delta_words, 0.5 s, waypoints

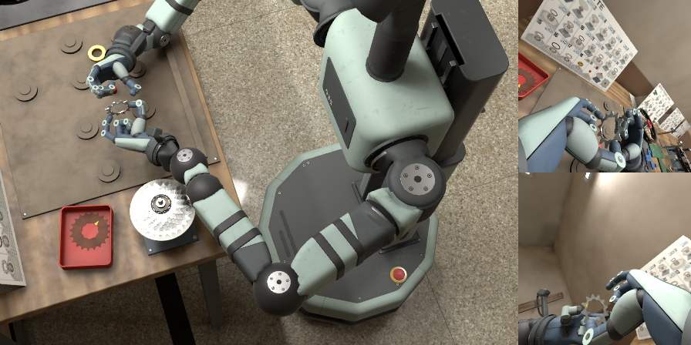R -256 1405 722, 42 -22 -88, -82 -50 -27, 37, tips 13 5 95, 13 74 96, 5 36 62, -8 34 55. L -250 1412 696, -31 0 95, 82 -50 27, 29, tips 14 -11 91, 13 -68 92, 5 -38 53, -8 -36 47. Base. Camera 2453, 1 93 37, 100 -1 0

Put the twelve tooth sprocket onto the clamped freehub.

R right 2 down 3 near 10 close 1t500500500i500499500m500500500r500500500 L right 0 tipaway 0 close 15t499493498i501509497m500500500r500501500 B500500500
